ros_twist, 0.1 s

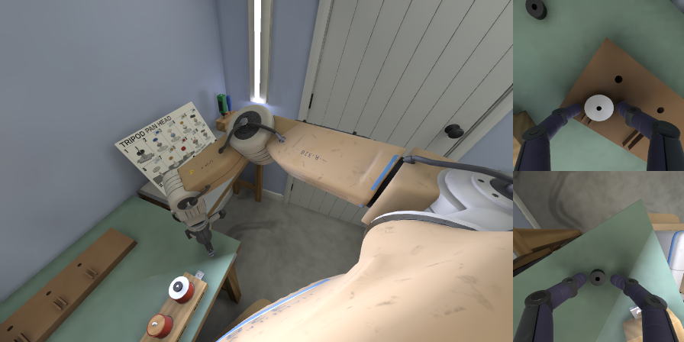R 388 -66 18, 0 0 -100, -100 4 0, 32, tips 0 -24 146, 0 24 147. L 405 468 41, 0 0 -100, 93 -37 0, 48, tips 0 33 146, 0 -32 146. Base. Camera 84 -47 610, 58 -44 -69, -60 -80 0

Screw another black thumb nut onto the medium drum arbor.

right_twist: {linear: {x: 0.000, y: 0.000, z: 0.000}, angular: {x: 0.00, y: 0.00, z: 0.00}}
right_gripper: {position: 0.032}
right_thumb: {thumb_x: 0.000, thumb_y: 0.000, thumb_z: 0.000}
right_index: {index_x: 0.000, index_y: 0.000, index_z: 0.000}
left_twist: {linear: {x: 0.000, y: 0.000, z: 0.000}, angular: {x: 0.00, y: 0.00, z: 0.00}}
left_gripper: {position: 0.048}
left_thumb: {thumb_x: 0.000, thumb_y: 0.000, thumb_z: 0.000}
left_index: {index_x: 0.000, index_y: 0.000, index_z: 0.000}
cmd_vel: {linear: {x: 0.000, y: 0.000}, angular: {z: 0.00}}
